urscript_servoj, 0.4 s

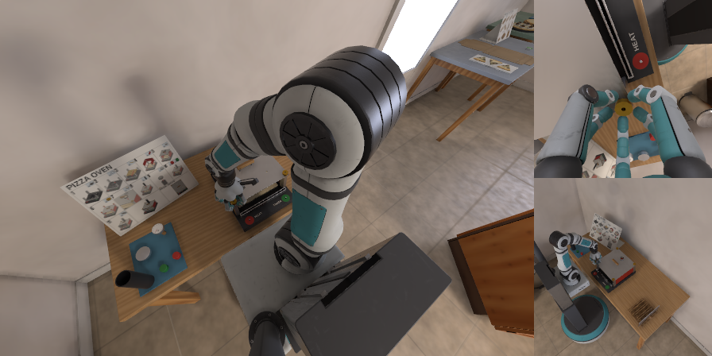R joints -16 -1 143 0 37 -88, 360 89 181, 0 0 -100, -25 97 0, 34, tips 0 -25 147, 24 -8 146, 15 20 146, -15 20 147, -24 -7 146. Torso joints 710. Base. Camera 1 149 845, 48 -30 -83, -53 -85 0
servoj([-0.2837, -0.0113, 2.5010, 0.0020, 0.6466, -1.5380])
rq_move(201)
set_thumb([0.000, -0.025, 0.147])
set_index([0.024, -0.008, 0.146])
set_middle([0.015, 0.020, 0.146])
set_ring([-0.015, 0.020, 0.147])
set_little([-0.024, -0.007, 0.146])
set_torso([0.710])
set_base([0.000, 0.000, 0.0000])

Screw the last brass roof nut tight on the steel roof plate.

servoj([-0.2834, -0.0103, 2.5004, 0.0039, 0.6487, -2.4052])
rq_move(216)
set_thumb([0.000, -0.020, 0.147])
set_index([0.020, -0.007, 0.146])
set_middle([0.012, 0.016, 0.146])
set_ring([-0.012, 0.016, 0.147])
set_little([-0.020, -0.006, 0.146])
